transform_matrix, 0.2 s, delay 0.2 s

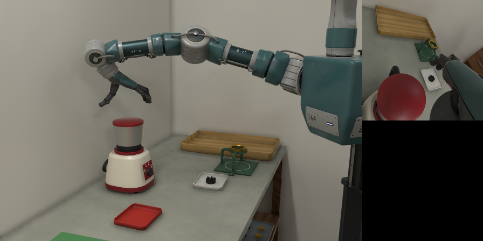R 560 -477 312, 2 -15 -99, -98 -21 1, 96, tips 16 -36 106, 21 129 107, 4 130 108, -13 131 105, -30 123 86. Base. Camera 762 862 579, -29 -93 -23, -96 29 0
matrix: 0.212 -0.977 0.019 0.560 -0.965 -0.213 -0.151 -0.477 0.152 0.014 -0.988 0.312; gripper: 0.096; thumb: 0.016 -0.036 0.106; index: 0.021 0.129 0.107; middle: 0.004 0.130 0.108; ring: -0.013 0.131 0.105; little: -0.030 0.123 0.086
base: 0.000 0.000 0.000

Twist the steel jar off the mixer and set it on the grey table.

matrix: 0.210 -0.978 0.018 0.561 -0.966 -0.210 -0.148 -0.483 0.149 0.014 -0.989 0.302; thumb: 0.015 -0.037 0.106; little: -0.031 0.125 0.084
